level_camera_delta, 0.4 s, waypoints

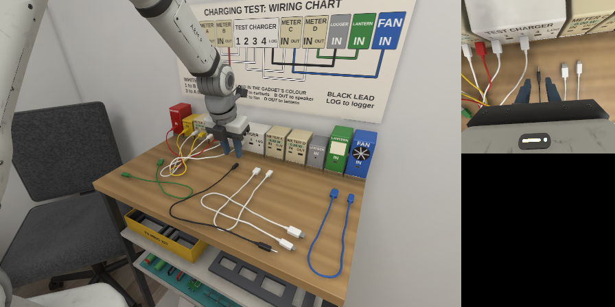R -10 339 599, 13 97 22, 85 0 -53, 30. Base. Camera 398, -2 50 87, 100 5 0

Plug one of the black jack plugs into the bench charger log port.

R500547500500502500500 B500500500
